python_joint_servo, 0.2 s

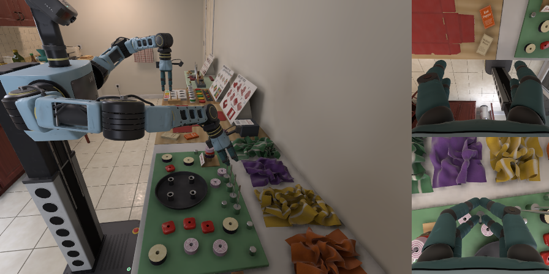R joints 94 28 -108 76 -111 60 -24, 658 -158 985, 49 -7 -87, -13 -99 0, 0, tips 19 -7 130, 19 6 130, -19 9 132, -19 -9 132. L joints 144 68 -124 113 113 -98 131, 402 305 1169, 0 0 -100, 0 -100 0, 112, tips 19 66 131, 19 -66 131, -19 -66 131, -19 66 131. Torso joints 758. Base. Camera 455 -787 1444, 13 87 -48, 99 -14 2
right.servo_j([1.635, 0.485, -1.888, 1.331, -1.933, 1.040, -0.425])
right.gripper.move(0.000)
right.move_thumb(0.019, -0.007, 0.130)
right.move_index(0.019, 0.006, 0.130)
right.move_middle(-0.019, 0.009, 0.132)
right.move_ring(-0.019, -0.009, 0.132)
left.servo_j([2.511, 1.189, -2.171, 1.981, 1.976, -1.712, 2.290])
left.gripper.move(0.112)
left.move_thumb(0.019, 0.066, 0.131)
left.move_index(0.019, -0.066, 0.131)
left.move_middle(-0.019, -0.066, 0.131)
left.move_ring(-0.019, 0.066, 0.131)
torso.move(0.758)
base.move(0.000, 0.000, 0.000)

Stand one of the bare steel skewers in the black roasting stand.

right.servo_j([1.666, 0.496, -1.878, 1.357, -1.926, 1.071, -0.416])
right.move_thumb(0.019, -0.006, 0.130)
right.move_index(0.019, 0.003, 0.129)
right.move_middle(-0.019, 0.002, 0.129)
right.move_ring(-0.019, -0.002, 0.129)
left.servo_j([2.512, 1.190, -2.171, 1.982, 1.976, -1.712, 2.290])
